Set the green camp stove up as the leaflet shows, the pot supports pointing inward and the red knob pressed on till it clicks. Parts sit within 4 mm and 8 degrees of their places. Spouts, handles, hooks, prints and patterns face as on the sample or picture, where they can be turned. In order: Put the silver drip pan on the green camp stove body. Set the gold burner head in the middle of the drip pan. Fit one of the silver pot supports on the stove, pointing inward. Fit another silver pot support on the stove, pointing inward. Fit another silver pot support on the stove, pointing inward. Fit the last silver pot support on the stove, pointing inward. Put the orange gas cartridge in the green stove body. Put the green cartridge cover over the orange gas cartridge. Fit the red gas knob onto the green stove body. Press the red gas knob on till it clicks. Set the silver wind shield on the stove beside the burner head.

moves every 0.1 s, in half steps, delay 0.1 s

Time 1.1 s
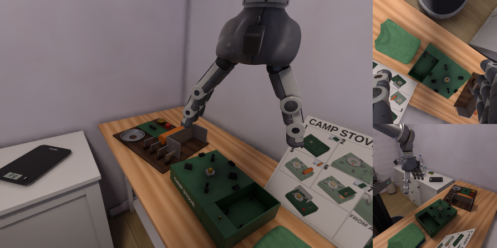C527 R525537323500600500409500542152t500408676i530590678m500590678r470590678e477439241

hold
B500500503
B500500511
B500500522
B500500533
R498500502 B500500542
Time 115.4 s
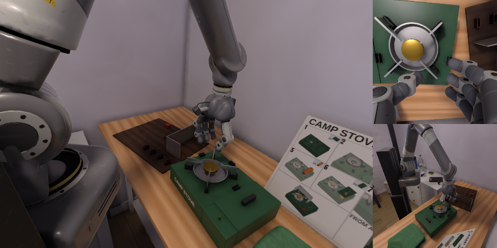C527 R526587388498600504448496585042t500466676i530532678m500532678r470532678e476447337

R450510595500496500500
R450512595
R452512595502498500500
R452512595
R450512595502498500500
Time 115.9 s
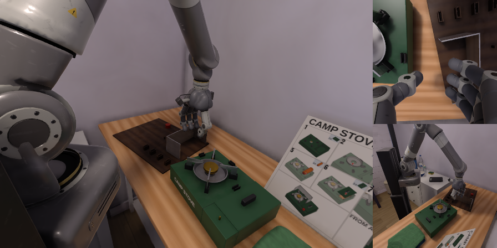C527 R512590415498600504446496584042t500466676i530532678m500532678r470532678e474452351

R450512595502496500500
R452510597
R452510597502498500500
R450512595
R450512595502498500500
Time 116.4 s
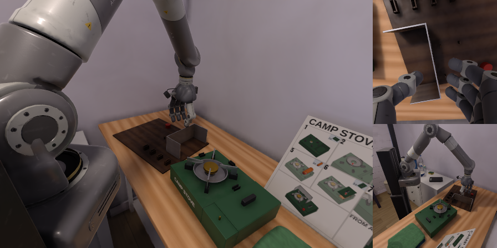C527 R498593441497600504444495583042t500466676i530532678m500532678r470532678e471461366

R452512595502496500500
R452512595
R452516595502498500500
R454528590
R460540578502498500500
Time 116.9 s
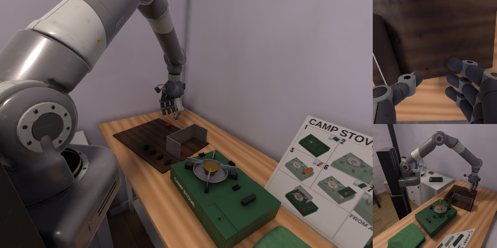C527 R484597468497600504442495581042t500466676i530532678m500532678r470532678e466475382

R472550555
R484552533
R495542514
R500526502
R500512500
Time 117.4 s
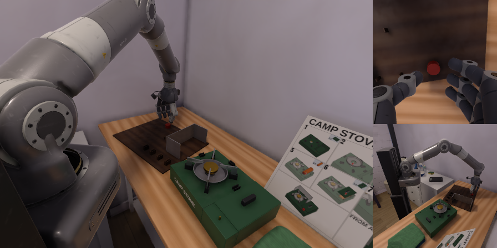C527 R479610479497600504442495581042t500466676i530532678m500532678r470532678e463490392

R500504498
hold
hold
R502508500
R502520500498498500500
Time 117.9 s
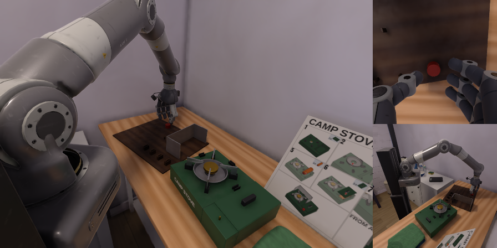C527 R479611479497600505442494581042t500466676i530532678m500532678r470532678e463490393

R500532500
R500534502
R500528500
R500518500
R500508500
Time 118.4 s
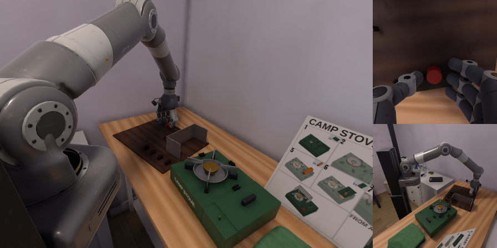C527 R479618479497600504441495581042t500466676i530532678m500532678r470532678e464496395

hold
hold
Rt500509500i500492500m500491500r500492500
Rt500502500i500499500m500499500r500499500
Rt500506498i500498499m500497499r500497499
Rt500505500i500495500m500495500r500495500
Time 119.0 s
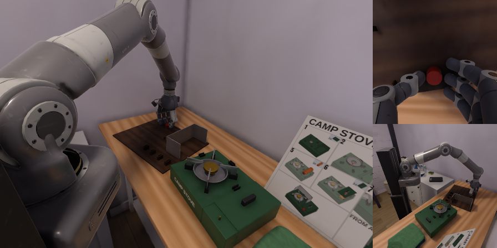C527 R479619479497600504441495581035t500470676i530529678m500528678r470529678e464496395

Ri500496500m500495500r500496500
Ri500496501r500496501
Rt500503500i500496500m500496500r500496500
Rt500503499i500499500m500498500r500499500
Rt500507498i500498499m500496499r500498499
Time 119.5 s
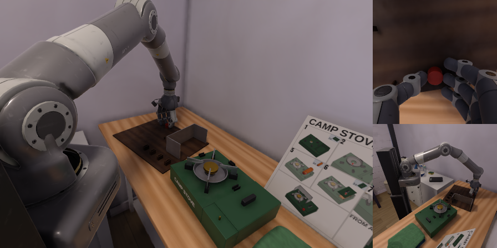C527 R479619479497600504441495581026t500475676i530524678m500524678r470524678e464496395

Rt500511496i500496498m500494498r500496498
hold
Rt500510497i500496499m500491497r500496499
Rt500508498m500489497
hold
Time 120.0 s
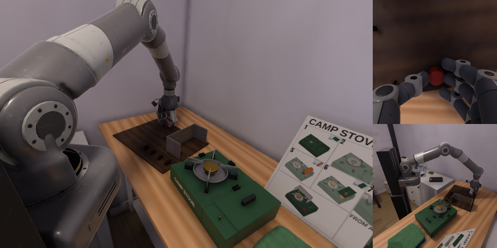C527 R479619479497600504441495581024t500479675i530519676m500526679r470519676e464496395

Ri500499500m500488497r500499500
R500496500t500506498m500489497
R500490500t500505499i500500501m500491498r500500501
R500480500t500504499i500501501r500501501
R500468500m500492498
